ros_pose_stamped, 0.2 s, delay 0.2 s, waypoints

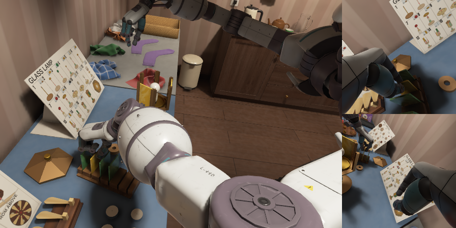R 801 -438 1070, 7 7 -100, 66 75 10, 3, tips 21 41 153, 24 75 155, 9 54 93. L 822 64 860, 8 -1 -100, -99 9 -8, 0, tips 21 -46 154, 25 -69 156, 9 -55 93. Base. Camera 618 588 1481, -4 -79 -61, -99 -6 14
right_pose: {position: {x: 0.8010, y: -0.4383, z: 1.0695}, orientation: {x: 0.352, y: 0.935, z: 0.045, w: 0.019}}
right_gripper: {position: 0.0032}
right_thumb: {thumb_x: 0.0209, thumb_y: 0.0411, thumb_z: 0.1530}
right_index: {index_x: 0.0238, index_y: 0.0754, index_z: 0.1550}
right_middle: {middle_x: 0.0087, middle_y: 0.0540, middle_z: 0.0927}
left_pose: {position: {x: 0.8221, y: 0.0637, z: 0.8603}, orientation: {x: -0.674, y: 0.738, z: -0.031, w: 0.024}}
left_gripper: {position: 0.0000}
left_thumb: {thumb_x: 0.0211, thumb_y: -0.0464, thumb_z: 0.1536}
left_index: {index_x: 0.0246, index_y: -0.0686, index_z: 0.1558}
left_middle: {middle_x: 0.0087, middle_y: -0.0548, middle_z: 0.0928}
base: {forward: 0.0000, left: 0.0000, turn_left: 0.000}

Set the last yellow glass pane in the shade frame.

right_pose: {position: {x: 0.8010, y: -0.4383, z: 1.0694}, orientation: {x: 0.359, y: 0.932, z: 0.045, w: 0.016}}
right_gripper: {position: 0.0040}
right_thumb: {thumb_x: 0.0209, thumb_y: 0.0409, thumb_z: 0.1530}
right_index: {index_x: 0.0235, index_y: 0.0758, index_z: 0.1551}
right_middle: {middle_x: 0.0087, middle_y: 0.0540, middle_z: 0.0928}
left_pose: {position: {x: 0.8224, y: 0.0625, z: 0.8806}, orientation: {x: -0.674, y: 0.738, z: -0.032, w: 0.029}}
left_thumb: {thumb_x: 0.0225, thumb_y: -0.0585, thumb_z: 0.1493}
left_index: {index_x: 0.0264, index_y: -0.0552, index_z: 0.1511}
left_middle: {middle_x: 0.0087, middle_y: -0.0542, middle_z: 0.0893}
base: {forward: -0.0003, left: -0.0005, turn_left: 0.000}
